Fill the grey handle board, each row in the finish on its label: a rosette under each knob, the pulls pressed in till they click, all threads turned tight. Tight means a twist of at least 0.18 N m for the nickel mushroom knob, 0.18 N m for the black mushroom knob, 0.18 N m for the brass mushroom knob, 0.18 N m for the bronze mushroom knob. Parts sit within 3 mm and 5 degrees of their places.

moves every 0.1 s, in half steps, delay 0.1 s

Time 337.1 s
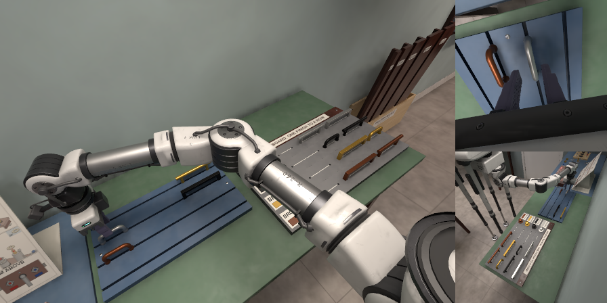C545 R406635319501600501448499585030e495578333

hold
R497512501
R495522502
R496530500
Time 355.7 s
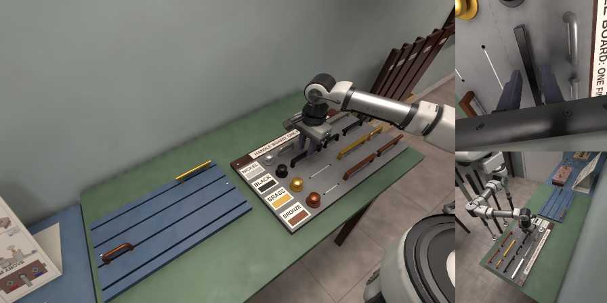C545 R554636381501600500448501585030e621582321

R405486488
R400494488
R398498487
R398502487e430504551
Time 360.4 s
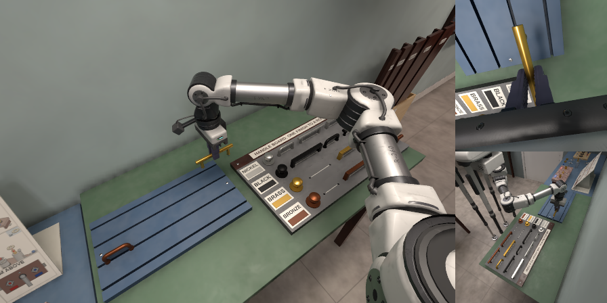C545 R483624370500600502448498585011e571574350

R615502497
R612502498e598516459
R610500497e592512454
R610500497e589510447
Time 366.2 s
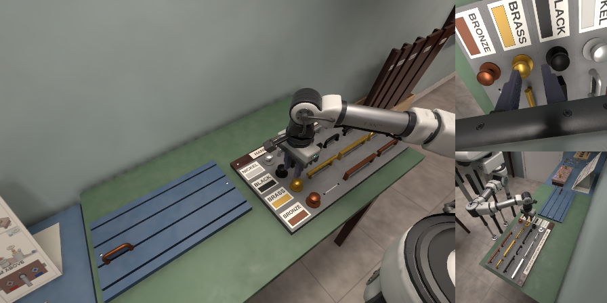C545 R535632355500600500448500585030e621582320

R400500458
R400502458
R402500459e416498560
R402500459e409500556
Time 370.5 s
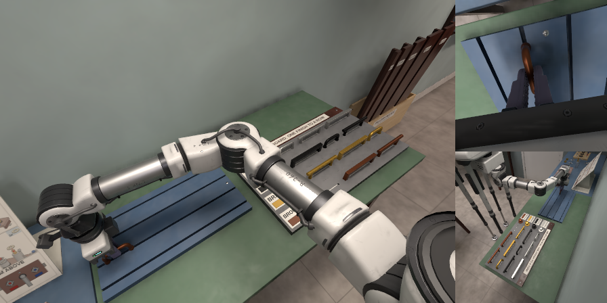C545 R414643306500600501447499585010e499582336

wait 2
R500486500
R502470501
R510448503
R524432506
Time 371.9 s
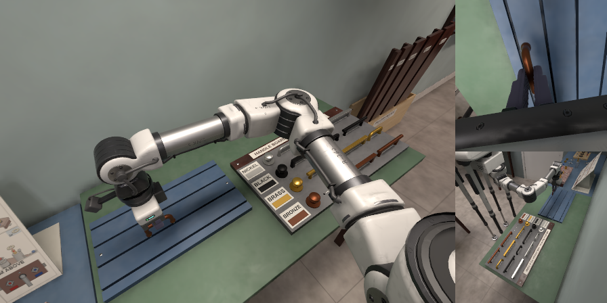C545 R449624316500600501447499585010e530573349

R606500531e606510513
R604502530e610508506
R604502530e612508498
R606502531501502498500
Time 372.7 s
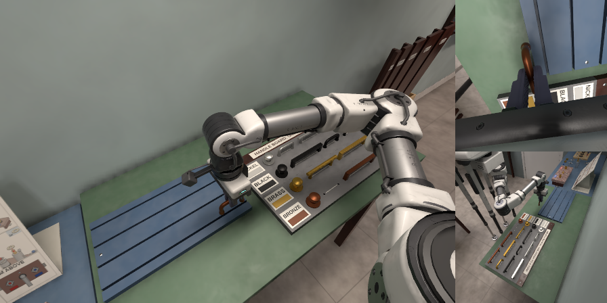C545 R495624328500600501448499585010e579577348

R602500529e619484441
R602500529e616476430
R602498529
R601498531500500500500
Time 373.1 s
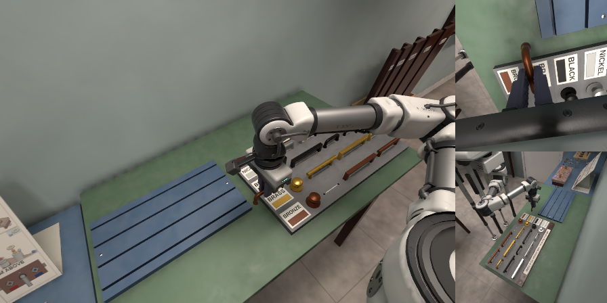C545 R517624335500600501448499585010e605576335

R601500531
R604500530
R604500530e571480404
R602502529e562476404
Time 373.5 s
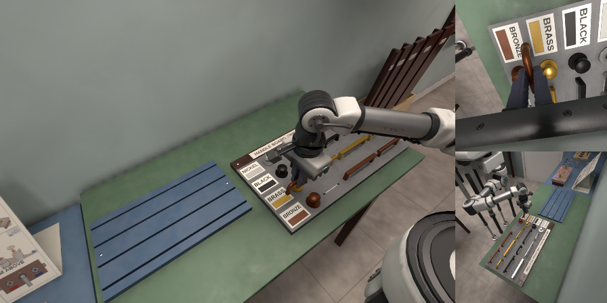C545 R540624341499600501447499585010e624579316

R602508529e549500413
R598518529e540518420
R582538525
R562554519
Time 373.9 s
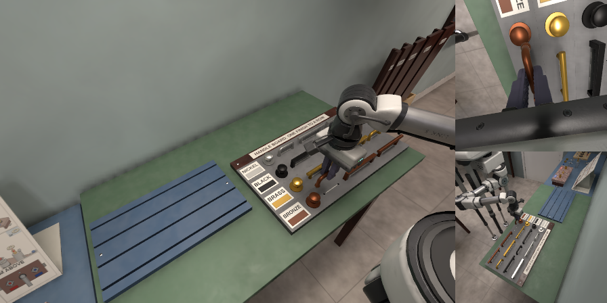C545 R562627347499600501448499585010e635578296

R535552512
R513540505
R502522501
hold
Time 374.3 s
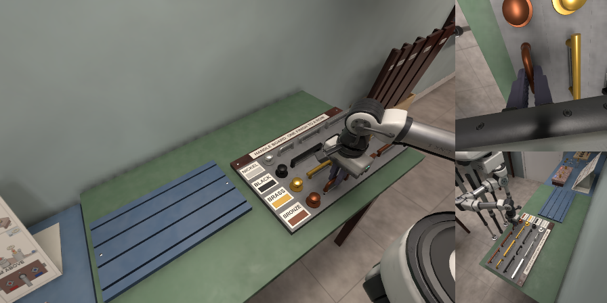C545 R569637349500600501447499585010e638584290

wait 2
R500502500
R502504501502500501500
R504508502
R502510501
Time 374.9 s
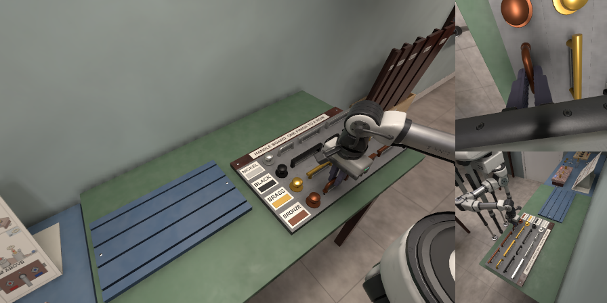C545 R569638349500600501447499585010e638585289

R502510501
R500510500
R500510500
R500512500
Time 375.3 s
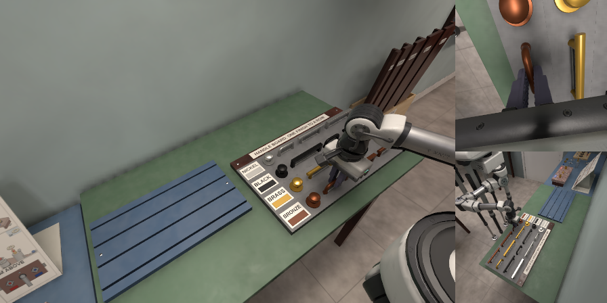C545 R569640349499600502447498585010e638586289

R500510500
R500510500
R500512500
R500516500
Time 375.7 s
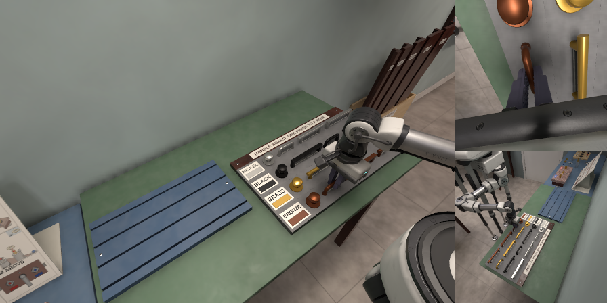C545 R569642349500600502447498585010e638587289

R500520500
R500524500
R500500500
R500498500
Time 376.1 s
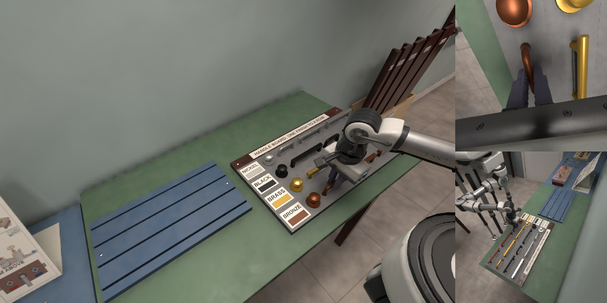C545 R569643349499600503447497585010e638587288

hold
hold
hold
hold
hold
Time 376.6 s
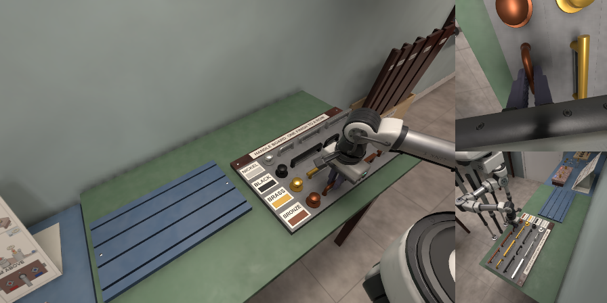C545 R569643349500600502447498585010e638587289

R500496500499500502517
hold
hold
hold
hold
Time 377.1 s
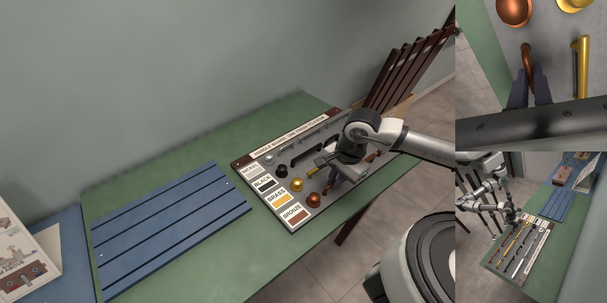C545 R569643349499600501447498585010e638587288

hold
hold
hold
R501484498
R501462498500500500533
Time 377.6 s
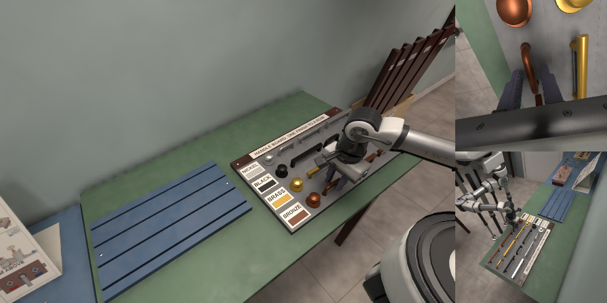C545 R569642349499600501447498585027e638587288

R500434496
R498416490
R494414477
R492422464
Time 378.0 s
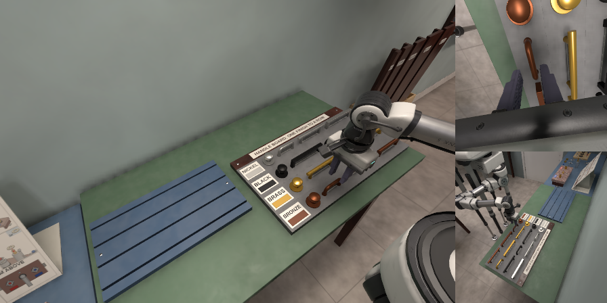C545 R569629348499600502448498585027e638580288

R494450460
R495478463
R496494478
hold
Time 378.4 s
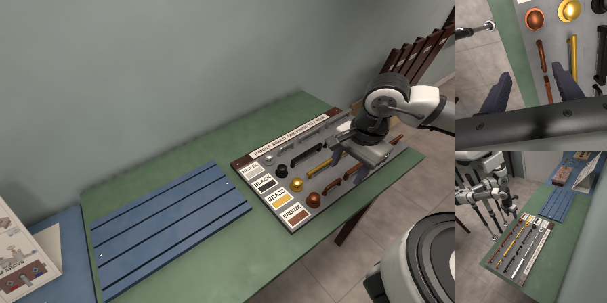C545 R567618340499600502448498585060e639574285

hold
hold
hold
hold
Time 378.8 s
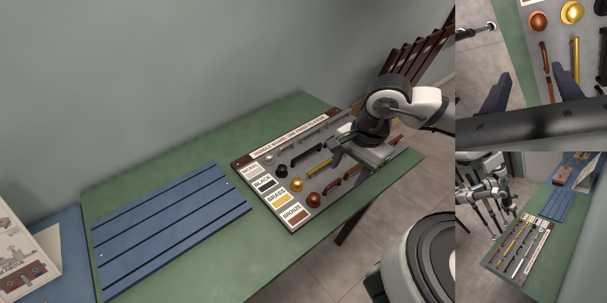C545 R567617339499600501448498585060e639574284

hold
hold
hold
hold
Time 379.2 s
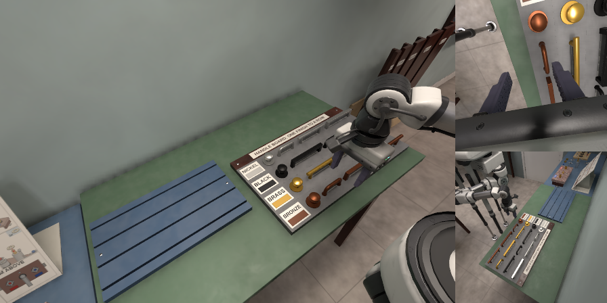C545 R567618339498600501448498585060e639574284

done
